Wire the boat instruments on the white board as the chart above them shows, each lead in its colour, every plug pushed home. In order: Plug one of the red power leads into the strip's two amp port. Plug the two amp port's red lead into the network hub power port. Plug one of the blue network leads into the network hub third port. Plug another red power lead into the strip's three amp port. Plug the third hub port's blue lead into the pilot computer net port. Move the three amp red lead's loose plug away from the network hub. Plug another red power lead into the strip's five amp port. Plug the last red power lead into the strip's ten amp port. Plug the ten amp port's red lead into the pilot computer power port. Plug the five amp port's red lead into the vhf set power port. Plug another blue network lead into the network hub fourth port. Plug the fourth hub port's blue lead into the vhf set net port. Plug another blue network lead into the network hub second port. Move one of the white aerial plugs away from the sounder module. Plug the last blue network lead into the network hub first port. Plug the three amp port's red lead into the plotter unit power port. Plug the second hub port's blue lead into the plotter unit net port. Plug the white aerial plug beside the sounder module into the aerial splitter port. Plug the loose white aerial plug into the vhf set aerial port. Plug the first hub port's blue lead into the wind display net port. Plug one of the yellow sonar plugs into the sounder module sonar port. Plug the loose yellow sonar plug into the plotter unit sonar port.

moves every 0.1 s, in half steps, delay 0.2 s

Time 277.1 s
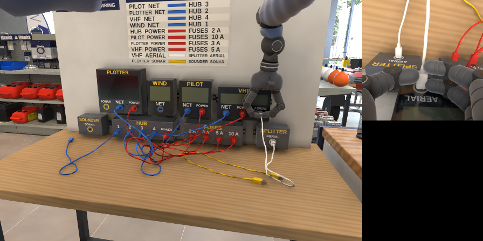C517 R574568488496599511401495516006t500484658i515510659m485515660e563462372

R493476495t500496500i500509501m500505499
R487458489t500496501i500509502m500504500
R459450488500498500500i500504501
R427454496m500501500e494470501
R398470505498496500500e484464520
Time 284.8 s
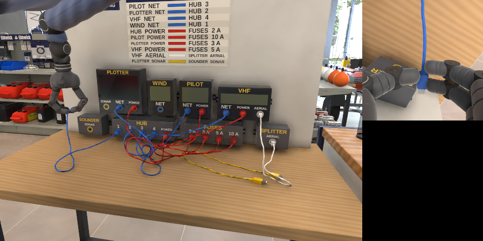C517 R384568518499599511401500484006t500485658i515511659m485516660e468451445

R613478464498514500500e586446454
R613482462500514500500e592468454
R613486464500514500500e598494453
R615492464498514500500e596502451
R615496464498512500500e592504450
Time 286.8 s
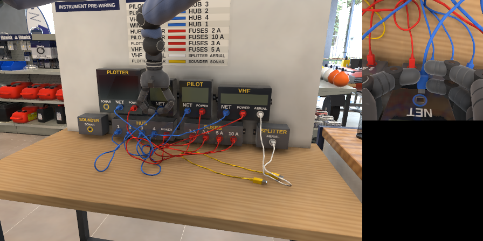C517 R475568502501599512402499517006t500485658i515511659m485516660e534447407

hold
hold
R496498498
hold
R496496498
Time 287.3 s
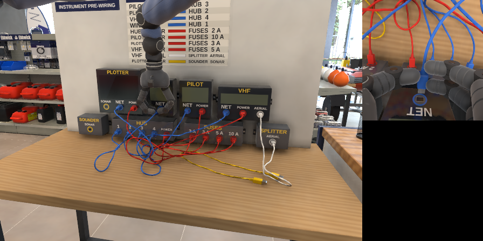C517 R475568502501599512402499517006t500485658i515511659m485516660e534447407

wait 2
R501498510504502504500e504504498
R504498520507502505500
R506498524506502503500
R502500520
R499498510
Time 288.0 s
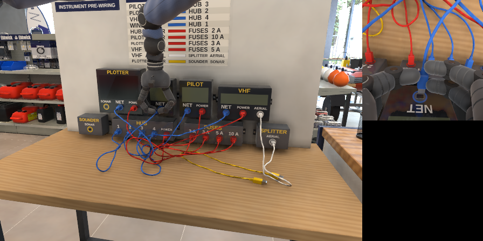C517 R476568504499599515402497518006t500485658i515511659m485516660e535447407

hold
hold
R498498500
R498498502
R499498508
R501496516
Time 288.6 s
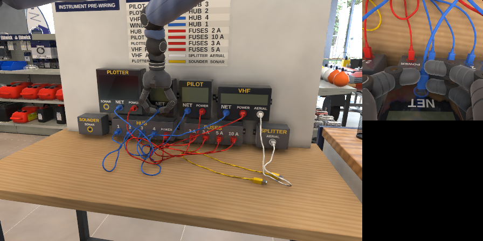C517 R476568507499599516402496519006t500485658i515511659m485516660e535448407

R502496518
R502498520
R502498518
R502498518
R502500518
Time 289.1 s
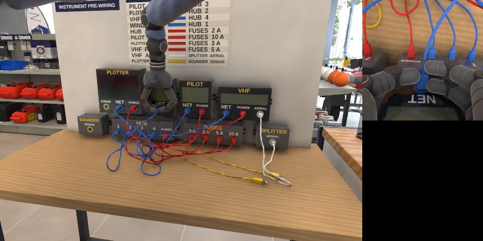C517 R477568509499599516402496518006t500485658i515511659m485516659e533448409

hold
hold
R499498508t500520486i500485491m500481490
R498498500t500511493i500494496m500489495
R498498498t500499498i500504500m500499499
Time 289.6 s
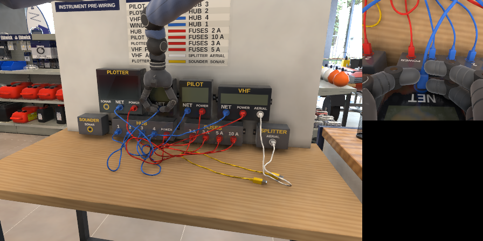C517 R477568509499599516402496518006t500485658i515511659m485516659e533449409

R498494498t500495501i500508502m500503501
R495476492t500495501i500509503m500504501
R498458482500502500500t500496501e509482485
R519450462500510500500t500498500i500502500e523476468
R541458442498518500500m500500499e540482450
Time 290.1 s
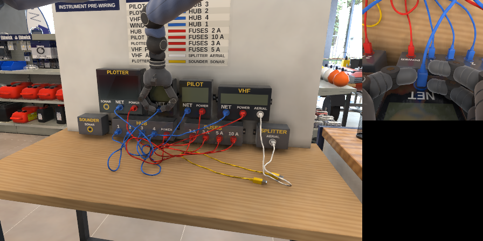C517 R476566509499599516402496519016t500480659i515518660m485519660e534448408

R566472426498530500500t500501500m500499500e555496437
R579486419498540500500e558502431
R587496416496550498500
R587500416496556498500
R587506414494560501500e552516429
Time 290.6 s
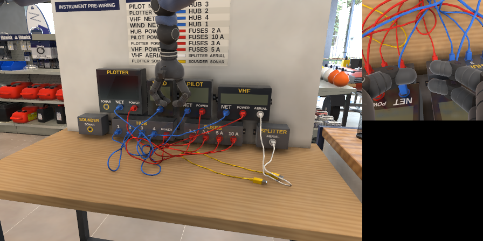C517 R492558491503599516410496543017t500480659i515519660m485519660e546443393

R589512414494562501500e546514432
R587522418494564501500e535496437
R587530418496566500500e533500437
R583538420496566500500
R582546423496566500500
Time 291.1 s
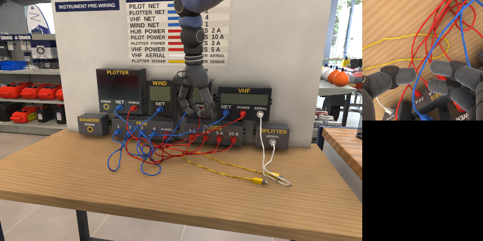C517 R516562469509599509447497585017t500480659i515519660m485519660e559445373

R582552423494564501500
R582552425496560500500e533542439
R578552427498554500500e530538435
R572548431498546500500e528538435
R563544436498536500500e523536442
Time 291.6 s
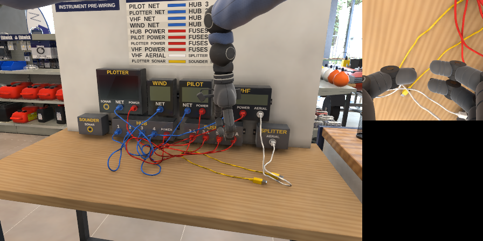C517 R539576448510599500503500600017t500480659i515519660m485519660e569454355

R554538447498528500500
R541530460500520500500e515538461
R529522469500514500500
R514512481500508500500
hold
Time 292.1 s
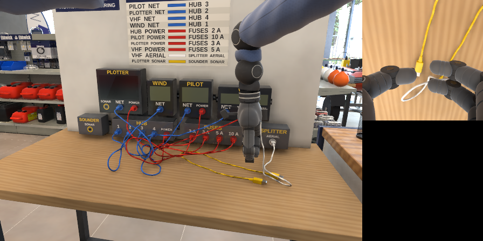C517 R554587434509600497531501595017t500480659i515519660m485519660e574463341

hold
hold
hold
hold
R500496498
hold
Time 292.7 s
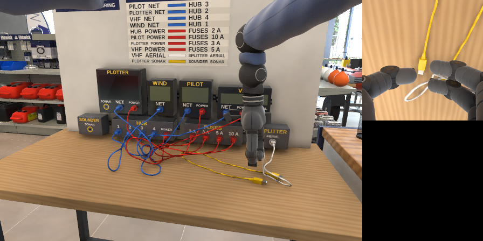C517 R555588432509600496533501594017t500480659i515519660m485519660e575464338

hold
R498496498
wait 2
R500520498t500496500i500503500m500504500
R502544498500502500500
R504558496
R502556498
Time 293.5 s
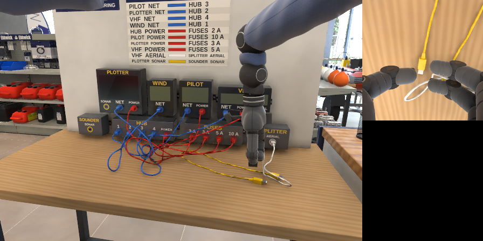C517 R556590432509600496533501594018t500479659i515520660m485519660e575465338

R498544496
R496528498e499508508
R498512498
R498500500
hold
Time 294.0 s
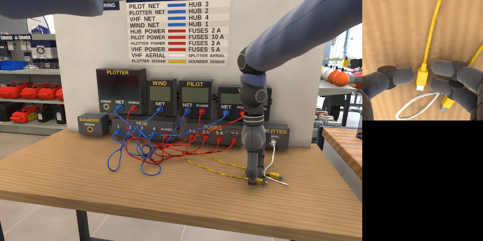C517 R556603431508600496534501594024t500476659i515522660m485523660e575470341

hold
R496500498t500507500i500495500m500495500
R496502498
Ri500495500m500495500
Rt500503500i500495500m500495500
Rt500502500i500495500m500495500
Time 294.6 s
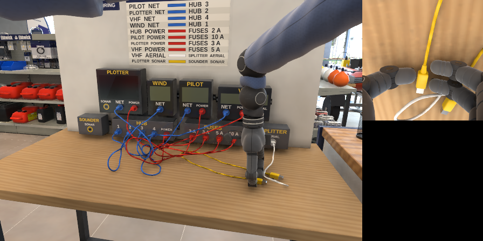C517 R556604432508600496534501594016t500481659i515519660m485520660e575470342

Rt500498500i500495500m500499500
Rt500499500i500499500m500499500
Rt500509495i500493496m500492496
Rt500518489i500487492m500485492
Rt500523484i500481488m500480488
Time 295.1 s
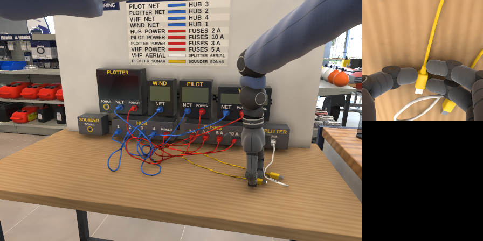C517 R556604432508600496534501594011t500481659i515514660m485516661e575470342

Rt500522485
Rt500522485i500483490m500480489
hold
Ri500483490
Rm500479488
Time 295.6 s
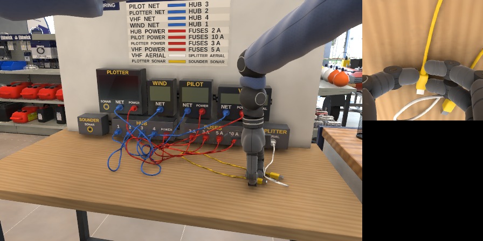C517 R556604432508600496534501594007t500484658i515512659m485515660e575470342

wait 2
R498476498
R494452501
R478432506500496500500
R455426512500488500500
R424438523500482500500e489470533
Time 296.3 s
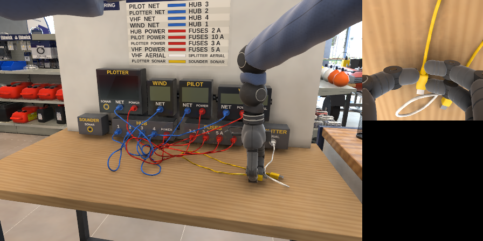C517 R556600432508600496534501594007t500484658i515511659m485515660e575469340

R396456531500480498500e483470558
R383470536498476498500e477476576
R379480537498474500500e473482581
R379484535500472500500e469484581
R378484533500470500500e465486583
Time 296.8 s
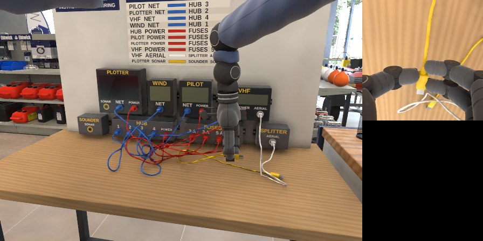C517 R535586439510599498518500598007t500484658i515511659m485515660e572461351

R379484535500468502500e461486584
R379482537500466502500e457486584
R379482535500464500500e453488584
R379482537500464500500e445486587
R379482537502464502500e443482581
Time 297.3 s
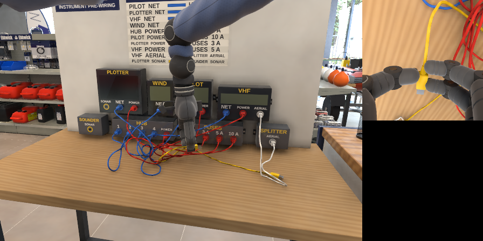C517 R504583449510599501490500599007t500484658i515511659m485515660e561456374

R379484537502462502500
R381484535500462500500
R381484535500462500500e433492578
R379484537500462502500e428488575
R379482537502462502500e424488571
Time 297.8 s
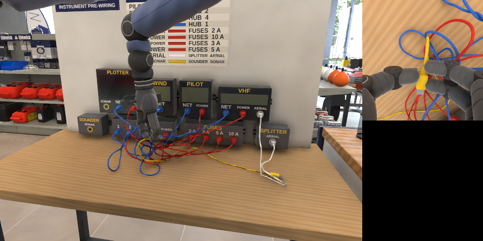C517 R472579459510599504457500590007t500484658i515511659m485515660e544452398

R379482535502462502500e422490567
R381484535502462500500e417494566
R381488537500462500500e415498564
R379492537500464502500e413500560
R379500537502466502500e413504556
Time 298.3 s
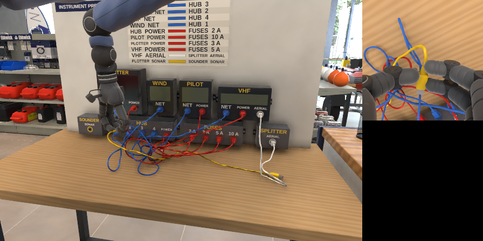C517 R440575470507599508428500569007t500484658i515511659m485515660e522447419

R381508537502466502500e410512554
R387518544502468502500e408522552
R397526557502470502500e410526548
R415532578502472502500e417532541
R432534594502474502500e421536537
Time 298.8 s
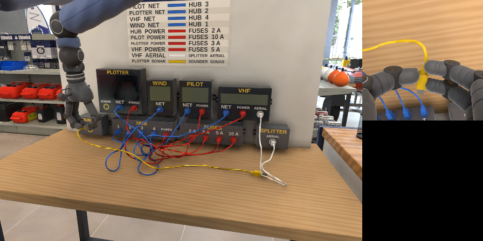C517 R409577481504599510410500543007t500484658i515511659m485515660e496448434

R453534603502476502500e430536530
R469536601504480502500e438536526
R486540590504484500500
R497538575504488500500
R507536556502494502500
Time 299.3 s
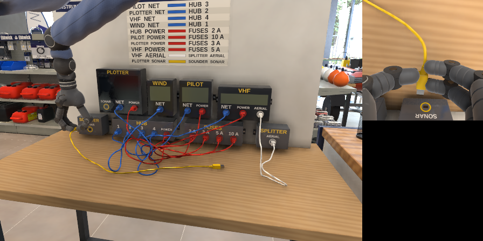C517 R392587505501600510402499521007t500484658i515511659m485515660e475456444

R508528539502498502500
R508514523
hold
hold
hold
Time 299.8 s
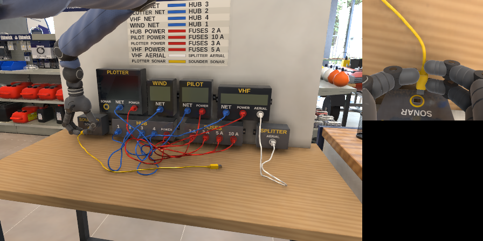C517 R392596519500599510401499515007t500484658i515511659m485515660e468463447

hold
hold
hold
R500500498
hold
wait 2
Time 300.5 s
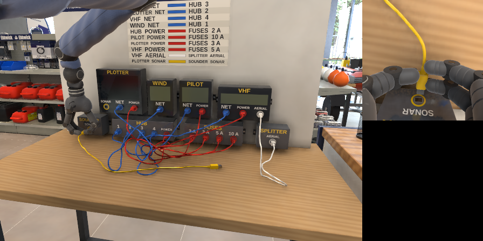C517 R393596519500599511401499515007t500484658i515511659m485515660e469463447

R499498512
R502498522
R502498524
R502498522
Re486502503
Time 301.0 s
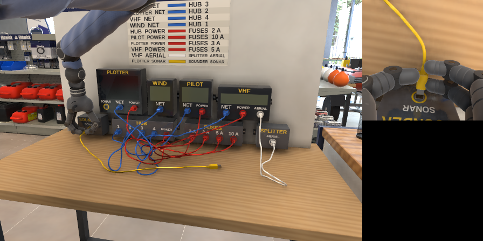C517 R394596522500599511401499515007t500484658i515511658m485515660e468464447

hold
R498498502
R498498502
hold
R499498510
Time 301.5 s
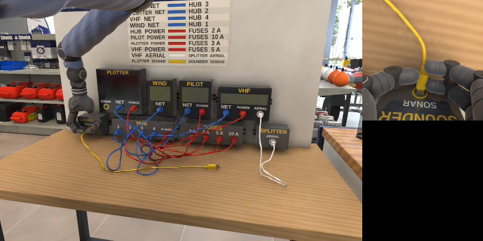C517 R394596524500599511401499515007t500484658i515511659m485515660e466464447

R501498516
R502496520
R502496522
R502498524
R504496526502500500500
R502498518t500523484
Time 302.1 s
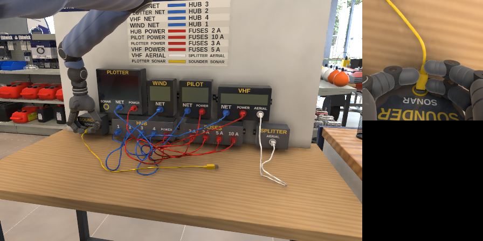C517 R394596526500599511401499515007t500484658i515511659m485515660e465465447

hold
hold
R499498508t500521486i500485492m500481490
R498498500t500512493i500494497m500490495
R498498500t500500499i500504501m500500499
